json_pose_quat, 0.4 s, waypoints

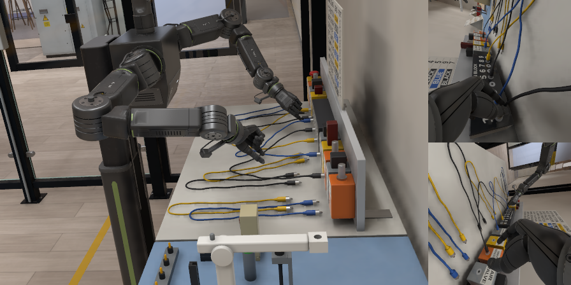R 418 -403 171, 64 2 -76, 0 100 3, 20, tips 13 17 105, 13 62 106, 5 37 62, -8 34 55, -18 32 50. L 542 177 66, 63 14 -77, -26 97 -4, 0, tips 14 -33 105, 14 -48 106, 6 -37 56, -8 -34 51, -18 -33 46. Base. Camera 476 -1630 721, -13 92 -38, 99 10 -10
{"right": {"position": [0.418, -0.403, 0.171], "rotation": [0.343, 0.007, 0.939, 0.015], "gripper": 0.020, "thumb": [0.013, 0.017, 0.105], "index": [0.013, 0.062, 0.106], "middle": [0.005, 0.037, 0.062], "ring": [-0.008, 0.034, 0.055], "little": [-0.018, 0.032, 0.050]}, "left": {"position": [0.542, 0.177, 0.066], "rotation": [0.340, -0.129, 0.931, 0.027], "gripper": 0.000, "thumb": [0.014, -0.033, 0.105], "index": [0.014, -0.048, 0.106], "middle": [0.006, -0.037, 0.056], "ring": [-0.008, -0.034, 0.051], "little": [-0.018, -0.033, 0.046]}, "base": [0.000, 0.000, 0.000]}

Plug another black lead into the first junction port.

{"right": {"thumb": [0.012, 0.016, 0.104]}, "left": {"position": [0.559, 0.178, 0.066], "rotation": [0.338, -0.200, 0.918, 0.058], "thumb": [0.013, -0.044, 0.102], "index": [0.015, -0.039, 0.103], "ring": [-0.009, -0.035, 0.050], "little": [-0.018, -0.034, 0.045]}}
